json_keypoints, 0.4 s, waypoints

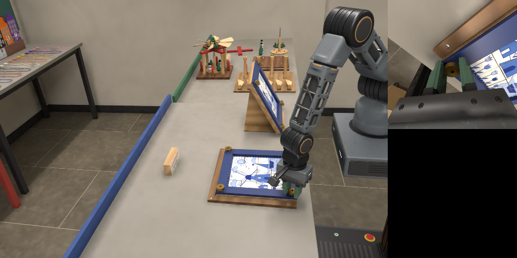R 338 264 43, 1 0 -100, 89 -46 0, 26. Base. Camera 406 1129 775, 23 -84 -50, -97 -21 -9
{"arm": {"points": [337.5, 263.7, 162.8, 317.8, 274.5, 42.7, 358.6, 253.5, 42.9]}, "base": [0.0, 0.0, 0.000]}

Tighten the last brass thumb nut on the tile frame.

{"arm": {"points": [337.7, 264.0, 163.0, 320.1, 276.3, 42.9, 356.7, 252.0, 43.0]}}
